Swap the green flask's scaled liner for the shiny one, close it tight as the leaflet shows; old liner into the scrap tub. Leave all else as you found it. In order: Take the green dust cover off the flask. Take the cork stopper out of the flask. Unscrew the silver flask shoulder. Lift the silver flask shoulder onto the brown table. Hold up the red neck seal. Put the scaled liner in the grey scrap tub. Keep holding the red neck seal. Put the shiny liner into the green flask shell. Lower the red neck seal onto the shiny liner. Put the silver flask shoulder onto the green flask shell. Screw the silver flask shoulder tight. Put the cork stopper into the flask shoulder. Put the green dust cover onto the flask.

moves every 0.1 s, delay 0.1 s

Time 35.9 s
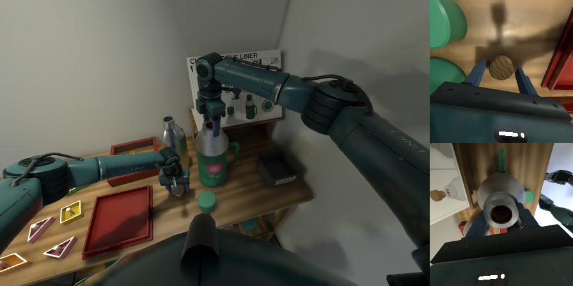C545 R497595364499600500553501416064e555542316 L460662340500600500400500494064e412571295

R502509501499451499500
R502510501500451499500
R502510501500451499500
R501510501499452499500
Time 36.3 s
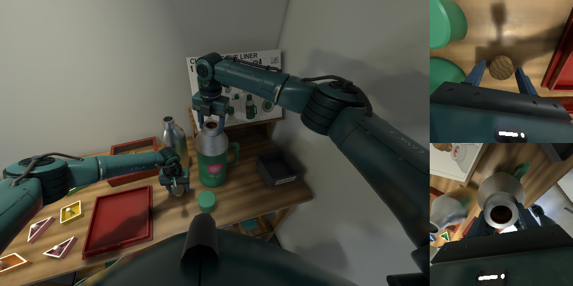C545 R498595364500600501595501469064e555543316 L460662340500600500400500494064e412571295

R501510501499452499500
R501510501499462500500
R501510501499480500500
hold
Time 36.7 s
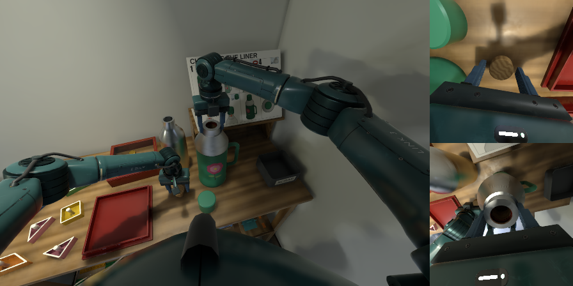C545 R498595364499600501596500527064e555543316 L460662340500600500400500494064e412571295

hold
R500501501500500500528
R501501501499499499500
hold
